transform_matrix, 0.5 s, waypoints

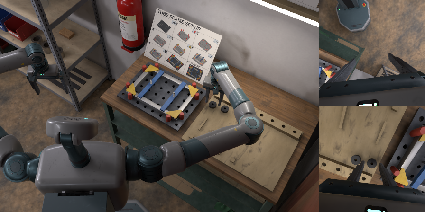R 560 -559 63, 0 0 -100, 36 93 0, 57. L 524 236 238, 0 0 -100, 0 100 0, 128. Base. Camera -451 -288 1510, 57 1 -82, -2 -100 -2
right matrix: -0.932 0.362 -0.002 0.560 0.362 0.932 -0.001 -0.559 0.002 -0.002 -1.000 0.063; gripper: 0.057
left matrix: -1.000 -0.001 -0.002 0.524 -0.001 1.000 0.001 0.236 0.002 0.001 -1.000 0.238; gripper: 0.128
base: 0.000 0.000 0.000

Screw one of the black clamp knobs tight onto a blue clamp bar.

right matrix: -0.932 0.362 0.001 0.560 0.362 0.932 0.000 -0.559 -0.001 0.001 -1.000 0.036
left matrix: -1.000 -0.001 -0.001 0.524 -0.001 1.000 0.000 0.236 0.001 0.000 -1.000 0.238
